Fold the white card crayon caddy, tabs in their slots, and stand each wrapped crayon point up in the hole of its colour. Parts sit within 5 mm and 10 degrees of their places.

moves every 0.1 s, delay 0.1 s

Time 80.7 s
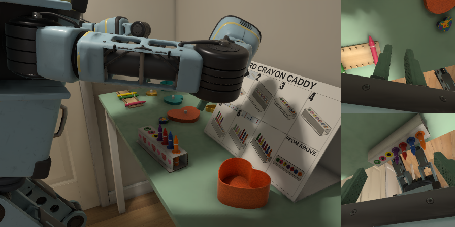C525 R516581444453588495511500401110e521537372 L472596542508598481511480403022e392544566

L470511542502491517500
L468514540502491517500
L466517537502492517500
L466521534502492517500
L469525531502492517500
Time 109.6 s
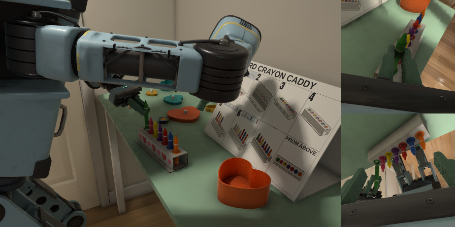C525 R516582444453588495511500401110e521537372 L478599464572542445440500420013e388574553

L500506500
L500505500
L500504500
L500502500
hold
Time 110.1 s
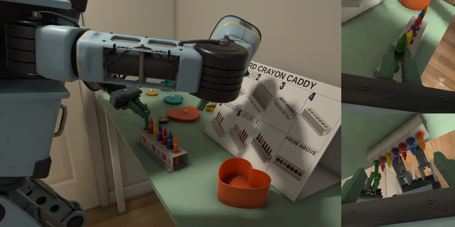C525 R516582444453588495511500401110e521537372 L478601464572542445440500420013e387575552

hold
L500508500
L500515500
L500518500
L500517500
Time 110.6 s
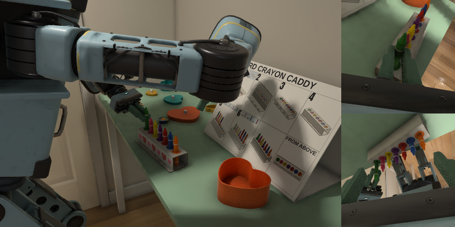C525 R516582444453588495511500401110e521537372 L478606464572542445440500420013e387576551

L500513500
L500509500
L500505500
L500502500500500500514
L500500500500500500509
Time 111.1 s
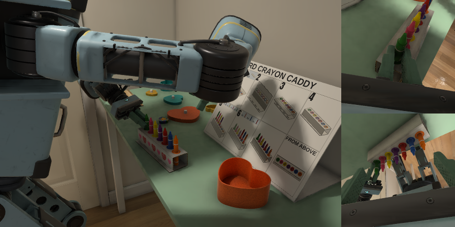C525 R516581444453588495511500401110e521537372 L478611464572542445440500420013e385579550

hold
hold
L499499502
L490495508
L481488514
L479479515
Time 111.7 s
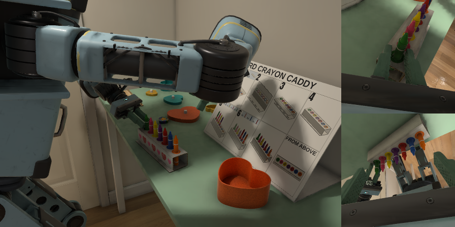C525 R516582443453588495511500401110e521537372 L477610466572542445439500420022e383577551

L481473514500500499538e484477518
L482471514e484474517
L482470514
L481469513
L499499499
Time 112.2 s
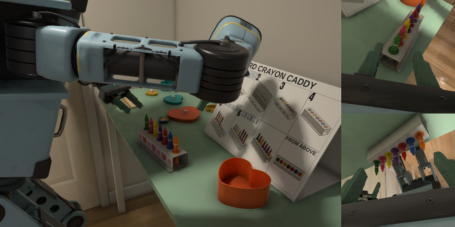C525 R517582443453588495511500401110e521537372 L468599472573542445440501420056e375568558

hold
hold
hold
hold
L510494502
L520487504
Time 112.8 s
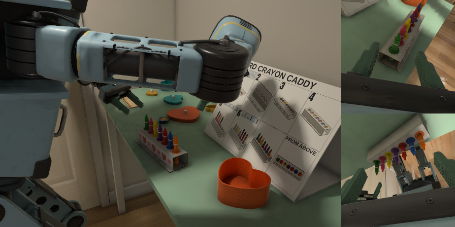C525 R516582444453588495511500401110e521537372 L467599472572542445440500420060e375568558

L524484505
L523484504
L523484504
L522485504
L514491503
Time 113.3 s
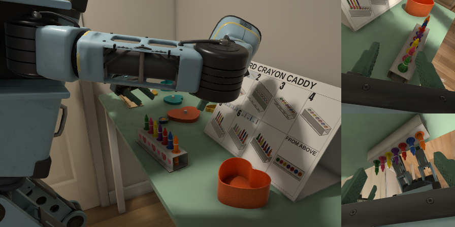C525 R516581444453588495511500401110e521537372 L479591474572542445439500420060e386562560

hold
L500500500
hold
hold
hold
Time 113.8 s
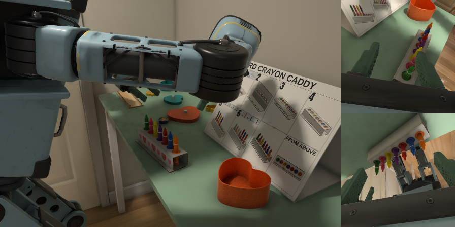C525 R516581444453588495511500401110e521537372 L483588475572542445440500420060e390561560

hold
hold
hold
hold
hold
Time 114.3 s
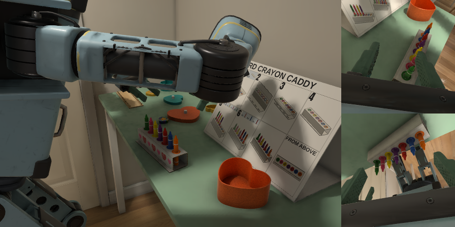C525 R516582444453588495511500401110e521537372 L483588475573542445440500420060e390561560

done
